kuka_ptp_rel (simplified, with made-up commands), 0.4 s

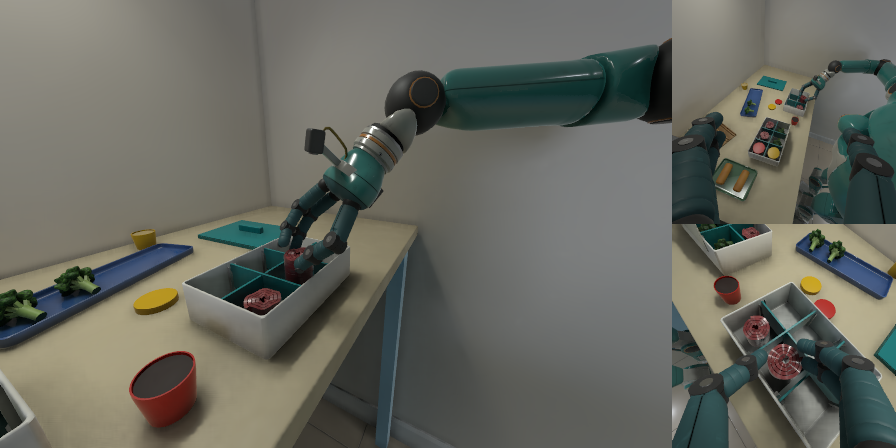R joints 27 87 -24 126 97 -47 57, 404 -234 78, 33 56 -76, 93 -34 15, 34, tips 0 -27 146, 12 22 146, -12 26 147. L joints -7 82 67 127 138 -73 81, 274 269 389, 44 -78 -44, -84 -53 9, 126, tips 0 75 145, 12 -74 147, -12 -74 147. Torso joints 480. Base. Head -46 17. Camera 173 -67 199, 67 -69 -30, -72 -70 0

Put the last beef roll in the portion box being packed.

R: PTP_REL {A1 -0.44, A2 -0.91, A3 -0.90, A4 -0.36, A5 -1.31, A6 0.52, A7 -0.25}
R: GRIP(29.8)
R: SET_thumb({thumb_x 0.0, thumb_y -1.2, thumb_z 0.1})
R: SET_middle({middle_x 0.0, middle_y 2.9, middle_z 0.5})
